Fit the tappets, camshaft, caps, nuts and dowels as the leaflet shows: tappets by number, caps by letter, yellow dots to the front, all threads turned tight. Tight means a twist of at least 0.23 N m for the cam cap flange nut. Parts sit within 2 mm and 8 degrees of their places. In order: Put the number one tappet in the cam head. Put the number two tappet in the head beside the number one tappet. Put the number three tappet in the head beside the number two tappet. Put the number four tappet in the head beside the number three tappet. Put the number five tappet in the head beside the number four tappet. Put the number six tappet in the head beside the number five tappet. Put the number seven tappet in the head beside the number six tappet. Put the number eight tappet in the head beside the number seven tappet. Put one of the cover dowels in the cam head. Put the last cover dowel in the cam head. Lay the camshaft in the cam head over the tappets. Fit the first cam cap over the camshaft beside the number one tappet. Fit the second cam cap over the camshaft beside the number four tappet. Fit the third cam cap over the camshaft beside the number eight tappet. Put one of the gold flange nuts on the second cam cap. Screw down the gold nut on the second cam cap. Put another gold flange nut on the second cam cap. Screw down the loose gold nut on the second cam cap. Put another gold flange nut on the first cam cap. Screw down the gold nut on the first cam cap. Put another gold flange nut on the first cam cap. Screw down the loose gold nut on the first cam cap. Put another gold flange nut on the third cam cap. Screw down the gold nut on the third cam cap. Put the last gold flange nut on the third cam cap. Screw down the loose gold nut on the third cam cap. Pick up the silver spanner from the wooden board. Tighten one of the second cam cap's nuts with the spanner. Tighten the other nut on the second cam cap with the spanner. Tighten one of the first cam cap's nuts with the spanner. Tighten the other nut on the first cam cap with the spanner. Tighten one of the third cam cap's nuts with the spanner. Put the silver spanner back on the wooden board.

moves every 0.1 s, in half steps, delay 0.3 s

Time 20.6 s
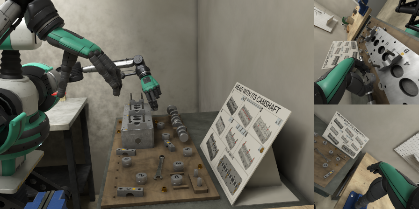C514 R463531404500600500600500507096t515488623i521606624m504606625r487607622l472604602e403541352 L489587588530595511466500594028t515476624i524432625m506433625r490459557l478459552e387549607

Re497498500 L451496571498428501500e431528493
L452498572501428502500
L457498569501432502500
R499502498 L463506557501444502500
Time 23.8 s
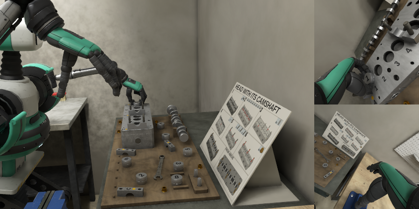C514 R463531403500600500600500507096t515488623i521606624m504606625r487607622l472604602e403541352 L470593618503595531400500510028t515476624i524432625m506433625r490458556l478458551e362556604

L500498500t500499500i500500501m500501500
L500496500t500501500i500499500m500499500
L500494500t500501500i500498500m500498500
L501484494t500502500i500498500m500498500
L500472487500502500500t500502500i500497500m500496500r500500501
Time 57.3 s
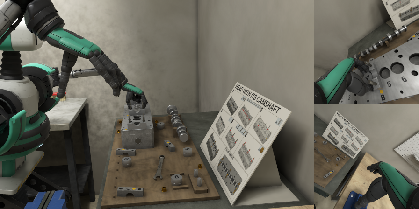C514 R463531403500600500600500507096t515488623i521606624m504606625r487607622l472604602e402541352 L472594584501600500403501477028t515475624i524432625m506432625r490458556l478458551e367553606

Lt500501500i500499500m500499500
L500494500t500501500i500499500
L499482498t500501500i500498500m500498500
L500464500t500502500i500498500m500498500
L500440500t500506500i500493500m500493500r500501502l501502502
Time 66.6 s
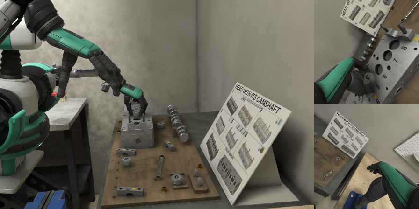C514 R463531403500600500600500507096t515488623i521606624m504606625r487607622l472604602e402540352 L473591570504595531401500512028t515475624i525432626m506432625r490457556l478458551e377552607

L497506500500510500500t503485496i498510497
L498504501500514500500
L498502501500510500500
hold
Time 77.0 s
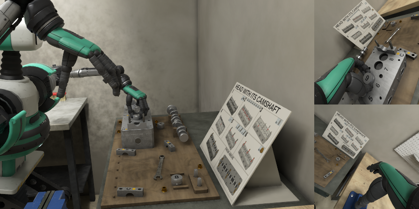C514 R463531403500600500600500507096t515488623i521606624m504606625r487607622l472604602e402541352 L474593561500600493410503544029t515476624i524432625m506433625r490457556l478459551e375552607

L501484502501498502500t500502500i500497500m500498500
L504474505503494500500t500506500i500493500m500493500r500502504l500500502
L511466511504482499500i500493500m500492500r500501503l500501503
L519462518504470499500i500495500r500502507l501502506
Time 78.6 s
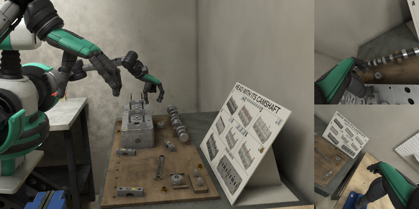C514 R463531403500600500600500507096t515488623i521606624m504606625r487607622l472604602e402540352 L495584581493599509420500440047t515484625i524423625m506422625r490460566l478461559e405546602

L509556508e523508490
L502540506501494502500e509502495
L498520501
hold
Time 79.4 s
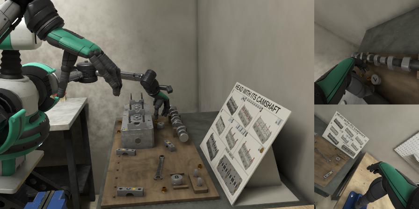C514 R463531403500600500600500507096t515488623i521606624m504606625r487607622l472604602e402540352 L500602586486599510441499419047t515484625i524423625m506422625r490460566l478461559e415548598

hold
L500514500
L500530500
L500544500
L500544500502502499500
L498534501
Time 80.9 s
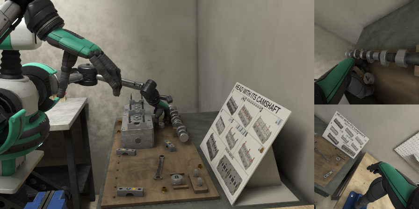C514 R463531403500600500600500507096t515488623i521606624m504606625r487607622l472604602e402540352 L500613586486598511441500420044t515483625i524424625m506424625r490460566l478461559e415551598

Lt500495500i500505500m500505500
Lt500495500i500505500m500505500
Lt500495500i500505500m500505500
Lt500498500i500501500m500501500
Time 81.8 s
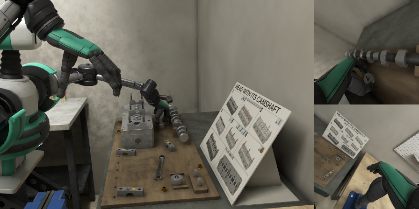C514 R463531403500600500600500507096t515488623i521606624m504606625r487607622l472604602e402540352 L500613586486598510441500420029t515476625i524432625m506432625r490460565l479461559e415551598

L499440498l500500498
L496422495r500500497l500499498
L491410485e496472501
L481414469m499507498r500499497l500499498e497472500
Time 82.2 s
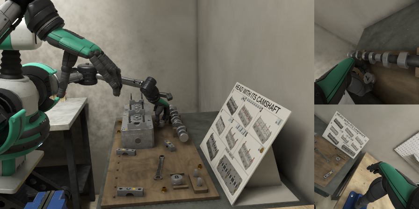C514 R463531403500600500600500507096t515488623i521606624m504606625r487607622l472604602e402540352 L500607586486598511440500420028t515475624i524432625m507432625r490460561l479460555e415550599

L466430443e497476500
L453450423498500501500
L443470407r500499499l500499498
L439484398
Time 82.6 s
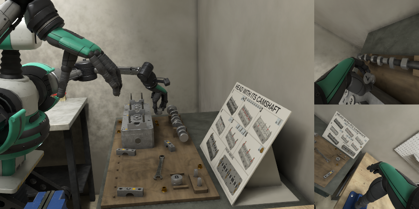C514 R463531403500600500600500507096t515488623i521606624m504606625r487607622l472604602e402540352 L495589578487599511440501420028t515475624i524432625m506432625r490460558l478459553e414545599

L437494397500502503500
L440500403r499499499e526482485
L449506418e525468480
L462508438e521466484
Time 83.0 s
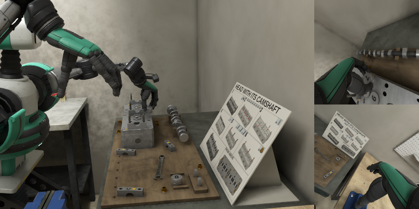C514 R463531403500600500600500507096t515488623i521606624m504606625r487607622l472604602e402540352 L484586560487599510440500420028t515475624i524432625m506432625r490459557l478458551e416543597

L478508462498500501500e513472487
L488514481e508488494
L498504494e499488496
Le497488500
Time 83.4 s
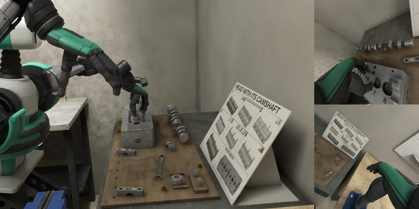C514 R463531403500600500600500507096t515488623i521606624m504606625r487607622l472604602e402541352 L475587547486599510440500420028t515475624i524432625m506432625r490458556l478458551e420538594

hold
Le497490500
L499500498
hold
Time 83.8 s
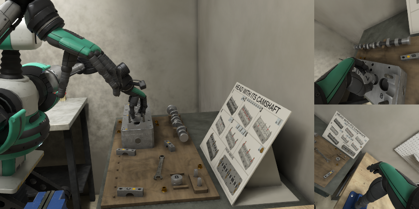C514 R463531403500600500600500507096t515488623i521606624m504606625r487607622l472604602e402540352 L475588547486599510440499420028t515475624i524432625m506432625r490458556l478458551e420536593

hold
hold
L497506500495500494500
L497514500490500490500
L497514500
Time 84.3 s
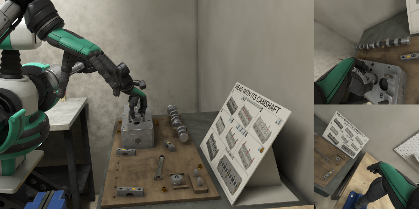C514 R463531403500600500600500507096t515488623i521606624m504606625r487607622l472604602e402540352 L475588546486599510440499420028t515475624i524432625m506432625r490458556l478458551e420535593

L499510498498502497500
L499506498500514500500
L500506500500524500500
L500504500500534500500
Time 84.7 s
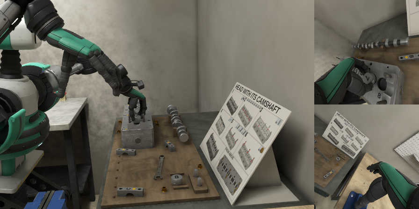C514 R463531404500600500600500507096t515488623i521606624m504606625r487607622l472604602e402540352 L475591546491599505439498421028t515475624i524432625m506432625r490458556l478458551e418537595

L497504500500534500500
L498504501
L500508500500502500500
L500510500500490500500e508494491
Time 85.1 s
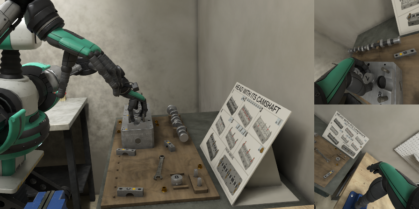C514 R463531403500600500600500507096t515488623i521606624m504606625r487607622l472604602e402540352 L475592546492599507424498435028t515475624i524432625m506432625r490458556l478458551e413539598

L499510498500486500500
L499508498500490500500
hold
hold
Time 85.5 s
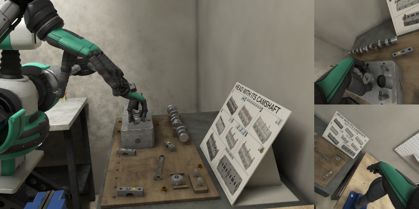C514 R463531403500600500600500507096t515488623i521606624m504606625r487607622l472604602e402541352 L475593546492599507426499433028t514474624i524432625m506431625r490458556l478458551e414538598

hold
Lt503490498i498506499m501507498r500499500
L499498498t501497499i499502499m500502499
L499496498t500501500i500499500m500499500r500501500
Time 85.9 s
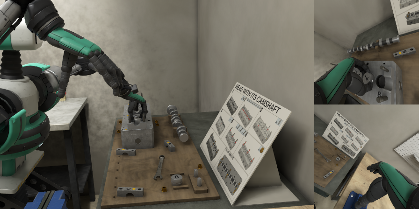C514 R463531404500600500600500507096t515488623i521606624m504606625r487607622l472604602e402541352 L475594546492599507427499431028t514474624i524432625m506431625r490458556l478458551e414538597

L500492497t499501500r500501500
L502482496t500502500i500499500m500498500
L502468493t500502500i500498500m500498500
L507452479500504500500t500506500i500494500m500494500r500501502l500501502
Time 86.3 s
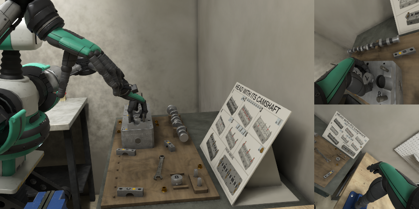C514 R463531403500600500600500507096t515488623i521606624m504606625r487607622l472604602e402541352 L475593546491599507427499431031t514476624i524431625m506429625r490458556l478458551e414538597

L515440463499508498500t500507500i500493500m500494500r500501504l500501503
L523436439499514498500l501502506
L530442421499518498500t501503500r500500506l500501504e550458454
L535464405497520500500l500500503e558462445
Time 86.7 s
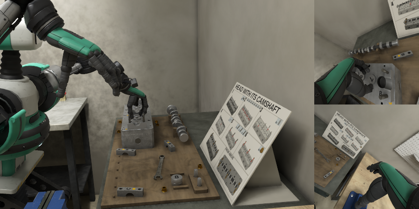C514 R463531404500600500600500507096t515488623i521606624m504606625r487607622l472604602e402541352 L477583541493600507425499434044t514482624i524424625m506423625r490459559l478459553e417534595

L539488397496522498500m501500500r500500504l500500502e562476439
L541514392496524498500e565492434
L543528393496524495500r500500502e563500431
L543538393496524495500r500500501l501500501e559504429
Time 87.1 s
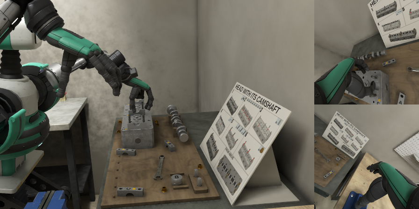C514 R463531403500600500600500507096t515488623i521606624m504606625r487607622l472604602e402540352 L483577524494600506417498444046t515484624i524423625m506422625r490460564l478460557e428528584

L542544391495524496500e554512430
L541544392495524496500e552518424
L541544392495524496500l500501501e545522424
L543544393495524496500e541526422
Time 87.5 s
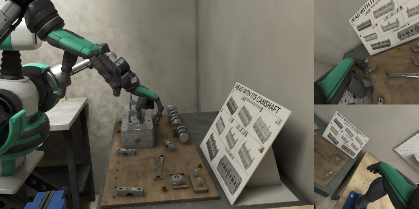C514 R463531403500600500600500507096t515488623i521606624m504606625r487607622l472604602e402540352 L492583502496600505409499459046t515484624i524423625m507422625r490460566l479460559e441528569

L543544393495524496500e536526419
L542546394496524498500e530528418
L543542396495524496500e524530420
L538540405495522496500e520534424
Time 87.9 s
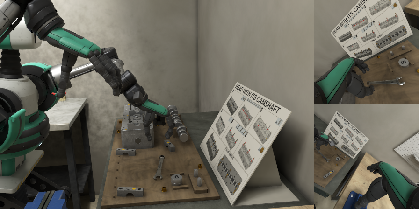C514 R463531403500600500600500507096t515488623i521606624m504606625r487607622l472604602e402540352 L501593477498600503403499477046t515484624i524423625m507422625r490460566l478461560e449533553

L533534419495518496500e512530435
L524524443496514498500
L516516465498508497500
L509506485498504497500
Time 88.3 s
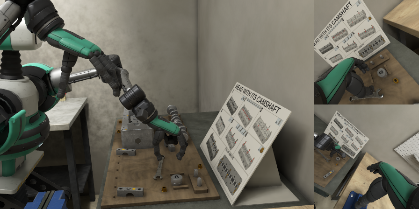C514 R463531403500600500600500507096t515488623i521606624m504606625r487607622l472604602e402540352 L508601458499600500400499491046t515484624i524423625m507422625r490460566l478461560e453539537

L504502495499502498500
hold
hold
L500500500
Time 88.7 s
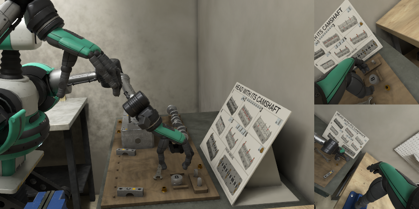C514 R463531403500600500600500507096t515488623i521606624m504606625r487607622l472604602e402540352 L510602455500600500400500494046t515484624i524423625m507422625r490460566l478461560e453541533

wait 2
L503514500
L504530502
L504544502
L503544500
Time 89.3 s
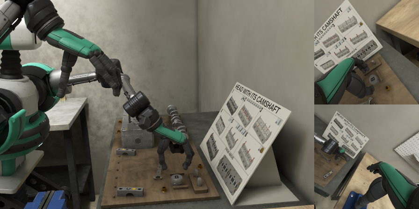C514 R463531403500600500600500507096t515488623i521606624m504606625r487607622l472604602e402540352 L510603455500600500400500494046t515484624i524423625m507422625r490460566l478461560e454541532

L502536499
L500522500
hold
hold
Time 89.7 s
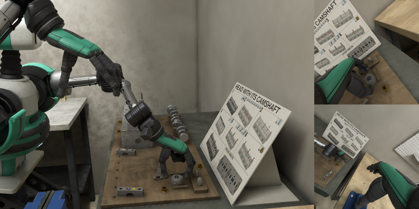C514 R463531403500600500600500507096t515488623i521606624m504606625r487607622l472604602e402540352 L511612455500600500400500494046t515484624i524423625m507422625r490460566l478461560e454546532

hold
Lt500497500i499503500m500503500
L500500500t500495500i499505500m500505500
Lt500495500i500505500m500505500
Lt500496500i500505500m500505500
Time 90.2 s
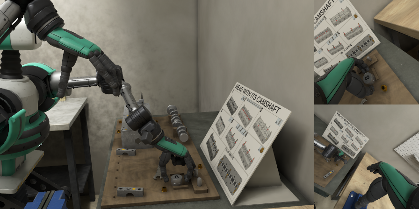C514 R463531403500600500600500507096t515488623i521606624m504606625r487607622l472604602e402540352 L510613455500600500400500494045t515484624i524424625m507423625r490460566l478461560e454546532

Lt500496500i500505500m500505500
Lt500496500i500505500m500505500
Lt500496500i500505500m500505500
Lt500498499i500501499m500501499
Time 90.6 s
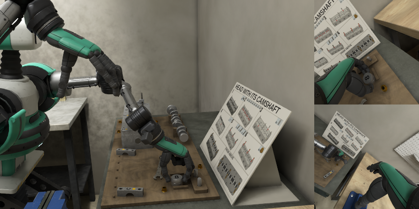C514 R463531403500600500600500507096t515488623i521606624m504606625r487607622l472604602e402540352 L510613455500600500400500494033t515478624i524430625m507430625r490460566l478461560e454546532

Lt500492498i499503499m499503498r500500498l501499499
Lt501487497i499505499m499506498r500500497l501500497
L500496500t501486497i499506499m500507498r500500497l501500497
L498486504t501486497i499507498m500507498r500500497l501500497
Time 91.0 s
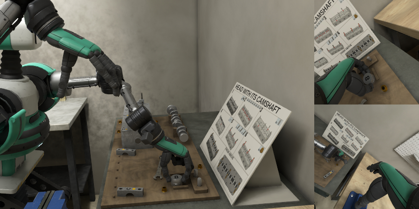C514 R463531403500600500600500507096t515488623i521606624m504606625r487607622l472604602e402540352 L510613455500600500400500494030t515477624i524432625m506431625r490460566l479461559e454546532

L494472512i499508498m500508498r500500497e498478514
L488458530r500500497l500500498
L478448550m500507498r500500497l500500498
L468446573
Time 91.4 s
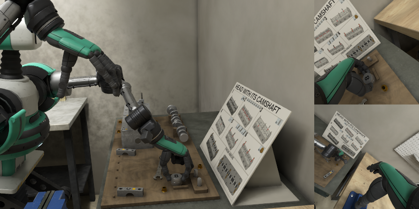C514 R463531403500600500600500507096t515488623i521606624m504606625r487607622l472604602e402540352 L510610456500600500400500494028t515476624i523433625m506432625r490460562l479461556e454545533

L460444592r500499497l500499498e478464598
L456444603e467462607
L454442607501498502500e457462607
L454444607501498502500r500499499l500499499e448472606
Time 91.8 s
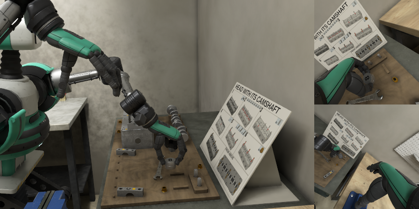C514 R463531403500600500600500507096t515488623i521606624m504606625r487607622l472604602e402540352 L504600469500600499400500494028t515476624i523433625m506432625r490460559l479460553e452538548

L454446607e441478604
L453444605e430484600
L451446606i499507498r499499499l500499499e424492595
L454444607e414496592
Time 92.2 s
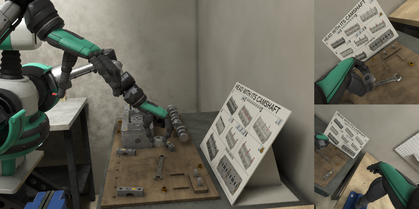C514 R463530403500600500600500507096t515488623i521606624m504606625r487607622l472604602e402540352 L496589490501600499400501493028t515476624i523433625m506432625r490459557l478459552e442532570

L454444607
L452450608501498502500
L454454607
L458472599
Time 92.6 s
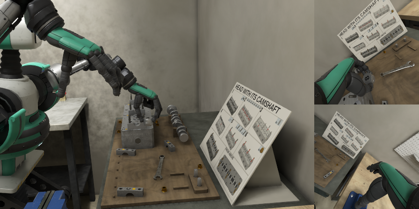C514 R463531403500600500600500507096t515488623i521606624m504606625r487607622l472604602e402540352 L486578512501600499400501493028t515476624i523433625m506432625r490458556l478458551e425531589

L463496587
L473530564
L483556541i500504499m500508497r500499500
L492568519
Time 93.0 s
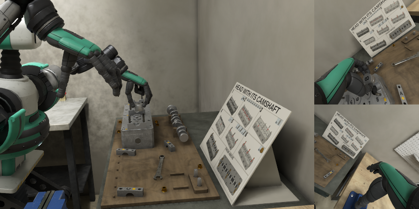C514 R463531403500600500600500507096t515488623i521606624m504606625r487607622l472604602e402540352 L478572532501600499400501492028t515476624i523435625m506432626r490458556l478458551e406537601

L498566507
L500546500
L499528498
L498510501
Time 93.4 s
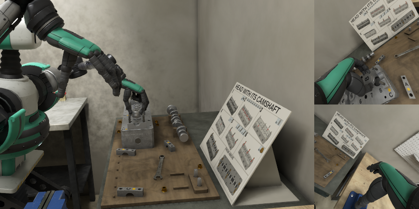C514 R463531403500600500600500507096t515488623i521606624m504606625r487607622l472604602e402540352 L476584537500600500400500492028t515476624i524435625m507432626r490457556l478458551e399543604

hold
hold
hold
hold
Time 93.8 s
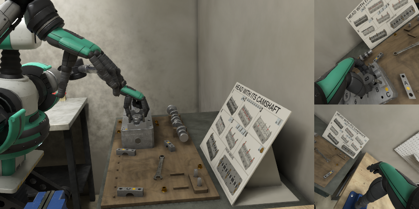C514 R463531403500600500600500507096t515488623i521606624m504606625r487607622l472604602e402540352 L475588537500600500400500492028t515476624i524435625m507432626r490457556l478458551e399545604

L501506494
L503512490
L501514492
L500510497500498500500
L500506500500488500500e512492496
L500504500500476500500
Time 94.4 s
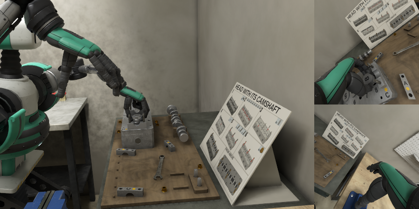C514 R463531403500600500600500507096t515488623i521606624m504606625r487607622l472604602e402540352 L476590536500600500400500492028t515476624i524435625m507432626r490457556l478458551e400545604

L500502500500466500500
L499504498500466500500
L500506500
L500508500500498500500
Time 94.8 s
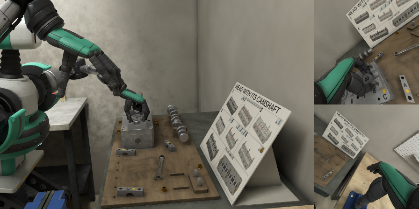C514 R463531403500600500600500507096t515488623i521606624m504606625r487607622l472604602e402540352 L476591536500600500402500481028t515476624i524435625m507432626r490457556l478458551e404543603

L500508500500510500500
L500506500500514500500
L500504500500510500500
hold
